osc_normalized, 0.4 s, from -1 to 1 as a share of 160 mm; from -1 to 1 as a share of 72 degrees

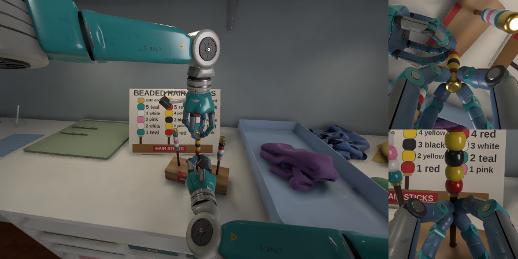R 489 -11 98, 100 8 0, 5 -71 -70, 4, tips 0 -8 121, 9 0 122, 0 9 122, -9 0 122. L 498 -12 196, 0 0 -100, 40 92 0, 14, tips 0 14 122, 13 0 122, 0 -13 122, -13 0 123. Base. Head 0 30. Camera 167 0 401, 87 0 -50, 0 -100 0

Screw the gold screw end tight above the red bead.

[0.000, 0.000, 0.000, 0.000, 0.000, 0.000, 1.00, 0.000, 0.000, 0.000, 0.000, 0.000, 0.000, 0.000, 0.000, 0.000, 0.000, 0.000, 0.000, 0.004, -0.001, -0.001, 0.000, -0.004, -0.663, 1.00, 0.000, -0.019, -0.006, -0.025, 0.000, -0.010, 0.000, 0.025, -0.010, 0.026, 0.000, -0.012, 0.000, 0.000, 0.000, 0.000, 0.000]
